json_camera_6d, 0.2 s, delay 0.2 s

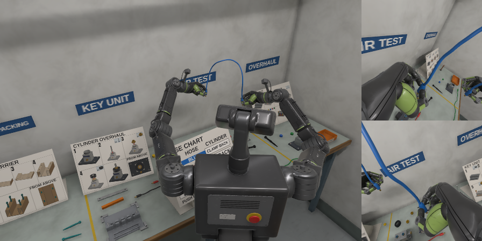R 337 -98 1337, -80 47 37, 8 -53 84, 0, tips 19 38 106, 19 60 107, 6 46 63, -10 43 55, -22 42 51. L 153 -155 1377, 84 52 12, -21 52 -83, 2, tips 17 -34 106, 19 -58 107, 6 -45 63, -10 -43 56, -22 -42 51. Base. Camera 1055, -5 -85 -52
{"right": {"position": [0.337, -0.098, 1.337], "rotation": [-0.598, -0.701, -0.388, 0.077, -0.532, 0.843], "gripper": 0.000, "thumb": [0.019, 0.038, 0.106], "index": [0.019, 0.060, 0.107], "middle": [0.006, 0.046, 0.063], "ring": [-0.010, 0.043, 0.055], "little": [-0.022, 0.042, 0.051]}, "left": {"position": [0.153, -0.155, 1.377], "rotation": [0.493, -0.674, -0.550, -0.208, 0.522, -0.827], "gripper": 0.002, "thumb": [0.017, -0.034, 0.106], "index": [0.019, -0.058, 0.107], "middle": [0.006, -0.045, 0.063], "ring": [-0.010, -0.043, 0.056], "little": [-0.022, -0.042, 0.051]}, "base": [0.000, 0.000, 0.000]}

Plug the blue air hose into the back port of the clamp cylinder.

{"right": {"position": [0.337, -0.098, 1.337], "rotation": [-0.598, -0.701, -0.388, 0.077, -0.532, 0.843], "gripper": 0.000, "thumb": [0.020, 0.048, 0.099], "index": [0.020, 0.050, 0.102], "middle": [0.006, 0.046, 0.062], "ring": [-0.011, 0.044, 0.056], "little": [-0.022, 0.042, 0.051]}, "left": {"position": [0.153, -0.154, 1.377], "rotation": [0.494, -0.674, -0.549, -0.208, 0.522, -0.827], "gripper": 0.000, "thumb": [0.018, -0.044, 0.102], "index": [0.020, -0.049, 0.101], "middle": [0.006, -0.045, 0.063], "ring": [-0.011, -0.043, 0.055], "little": [-0.021, -0.042, 0.051]}, "base": [-0.004, 0.076, -0.045]}
